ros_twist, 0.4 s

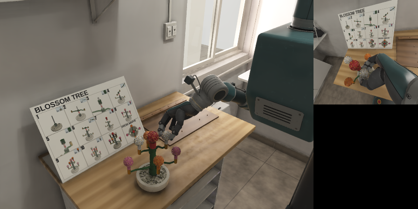R 337 133 207, -18 73 -66, 95 -4 -31, 29, tips 16 24 125, 24 68 125, 6 68 125, -10 40 62, -22 40 56. Camera -97 619 703, 61 -61 -50, -70 -71 1

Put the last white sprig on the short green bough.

twist: {linear: {x: 0.000, y: 0.000, z: 0.000}, angular: {x: 0.00, y: 0.00, z: 0.00}}
gripper: {position: 0.030}
thumb: {thumb_x: 0.002, thumb_y: -0.012, thumb_z: 0.003}
index: {index_x: -0.001, index_y: 0.005, index_z: 0.001}
middle: {middle_x: 0.000, middle_y: 0.006, middle_z: 0.002}
ring: {ring_x: 0.000, ring_y: 0.000, ring_z: 0.000}
little: {little_x: 0.000, little_y: 0.000, little_z: 0.000}
